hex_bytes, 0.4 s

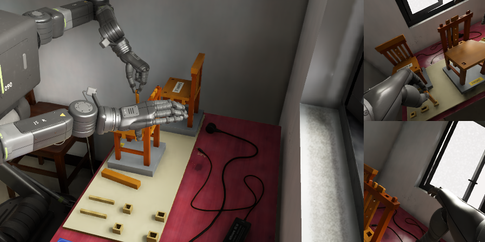R -24 595 841, 59 73 34, 76 -65 5, 96, tips 15 -29 113, 21 122 113, 4 123 114, -13 123 111, -28 118 91. L -128 686 1181, -2 96 -27, -97 5 25, 0, tips 13 -41 124, 16 -55 125, 7 -45 63, -10 -42 56, -22 -41 51. Base. Camera 841, 3 57 82, 100 -5 0

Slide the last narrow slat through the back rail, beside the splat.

800800800800800800000800800800800800800800800800800800800800800800800800800800800800FE78128067FC800800800800800800800800800800800800800800800
